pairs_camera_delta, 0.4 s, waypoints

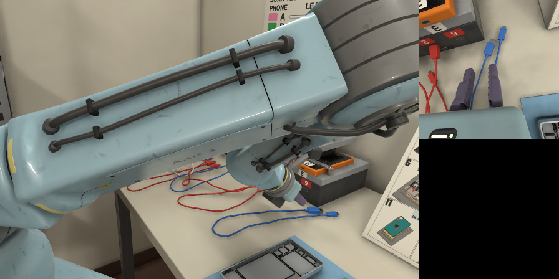R 198 133 663, 62 51 60, 51 31 -80, 24. Base. Camera 1213, 3 -94 -34

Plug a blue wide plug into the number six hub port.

position x=+21 y=+5 z=+12 rotation rx=-0.4 ry=+14.8 rz=+5.4 | base forward=+0 left=+0 turn_left=+0.0
